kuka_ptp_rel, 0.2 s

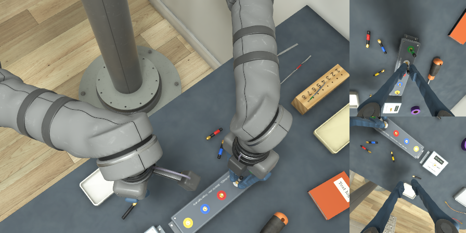R joints 73 19 -57 65 113 -134 34, 660 -164 156, 0 0 -100, 80 -60 0, 22. L joints 77 -5 -69 27 90 -93 163, 740 33 69, 17 -5 -98, 95 27 15, 7. Camera 801 -167 821, -33 18 -93, 48 88 0

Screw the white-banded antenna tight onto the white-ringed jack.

L: PTP_REL {A1 -0.16, A2 0.06, A3 0.82, A4 -0.01, A5 -0.33, A6 -0.14, A7 -19.58}
L: GRIP(0.2)
